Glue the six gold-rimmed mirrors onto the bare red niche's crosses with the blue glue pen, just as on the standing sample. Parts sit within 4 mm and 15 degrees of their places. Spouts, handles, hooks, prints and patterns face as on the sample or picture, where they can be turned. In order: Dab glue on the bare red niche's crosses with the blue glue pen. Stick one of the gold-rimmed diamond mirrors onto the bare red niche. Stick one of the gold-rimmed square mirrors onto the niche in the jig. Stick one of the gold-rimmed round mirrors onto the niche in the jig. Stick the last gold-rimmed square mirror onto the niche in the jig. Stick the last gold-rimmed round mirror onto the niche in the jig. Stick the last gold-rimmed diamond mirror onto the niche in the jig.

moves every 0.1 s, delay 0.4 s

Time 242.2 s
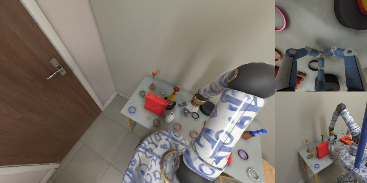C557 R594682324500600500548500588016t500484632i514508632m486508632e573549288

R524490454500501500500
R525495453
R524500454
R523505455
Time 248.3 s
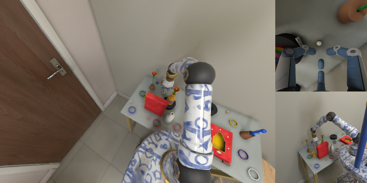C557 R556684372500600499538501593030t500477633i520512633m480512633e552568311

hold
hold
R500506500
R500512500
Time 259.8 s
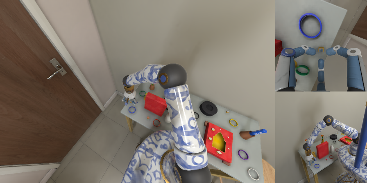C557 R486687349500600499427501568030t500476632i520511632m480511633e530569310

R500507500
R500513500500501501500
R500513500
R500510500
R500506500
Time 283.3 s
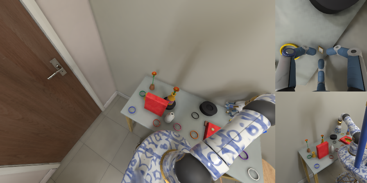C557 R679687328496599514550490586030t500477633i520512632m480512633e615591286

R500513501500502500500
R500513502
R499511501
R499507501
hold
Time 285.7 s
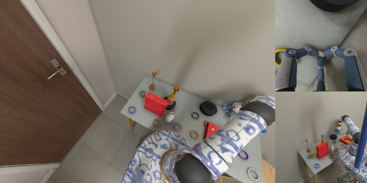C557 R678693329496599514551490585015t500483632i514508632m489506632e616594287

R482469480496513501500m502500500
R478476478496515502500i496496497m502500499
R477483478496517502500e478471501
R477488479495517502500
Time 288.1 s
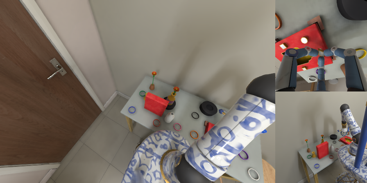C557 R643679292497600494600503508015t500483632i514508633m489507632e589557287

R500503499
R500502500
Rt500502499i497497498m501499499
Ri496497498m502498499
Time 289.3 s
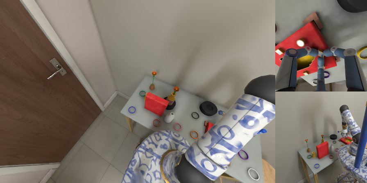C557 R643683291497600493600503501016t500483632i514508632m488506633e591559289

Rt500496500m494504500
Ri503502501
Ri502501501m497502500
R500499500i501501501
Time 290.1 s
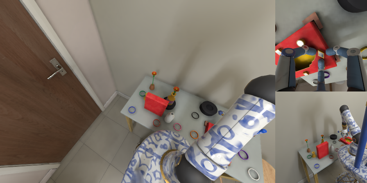C557 R643683291497600493600503501030t500477632i520511632m480511633e591559289

R500491501
R500497500
hold
hold
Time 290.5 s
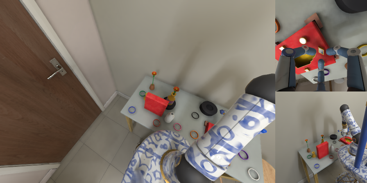C557 R643678291497600493600503501031t500477632i520512633m480512633e589556287

R500491501
R500480501501500500500
R499466499
R498456497502500499500
R496454495503500499500
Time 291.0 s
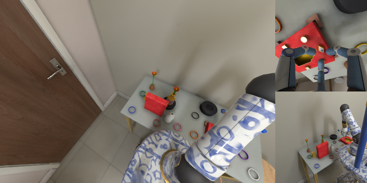C557 R643677291497600493600503501031t500477632i520512633m480512633e588555287

R494459492504500499500
R496469494503500499500e483484484
R497479496
R499490499500500500500
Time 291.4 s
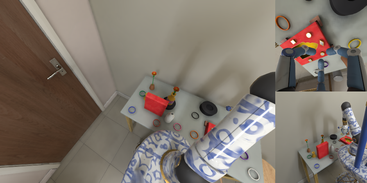C557 R643661291498600496600502501031t500477632i520512633m480512633e580546279

hold
hold
hold
hold
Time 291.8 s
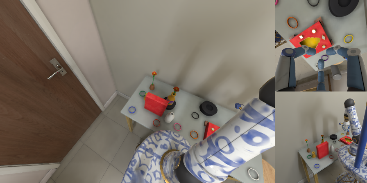C557 R641648289499600500600501501031t500477632i520512633m480512633e575541274

hold
hold
hold
hold
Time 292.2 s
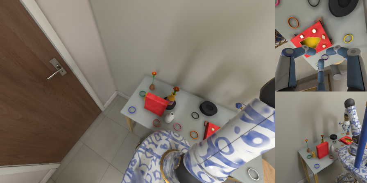C557 R641648289499600500600501501031t500477632i520512633m480512633e575541274

hold
hold
hold
hold
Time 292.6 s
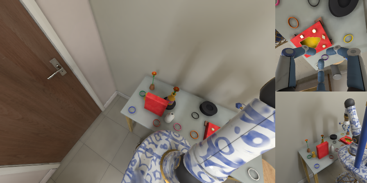C557 R641648289499600500600501501031t500477632i520512633m480512633e575541274

hold
hold
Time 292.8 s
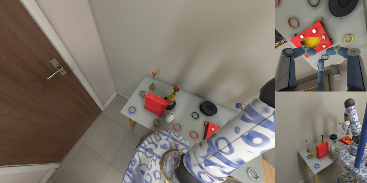C557 R641648289499600500600501501031t500477632i520512633m480512633e575541274

hold
hold
hold
hold
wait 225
done
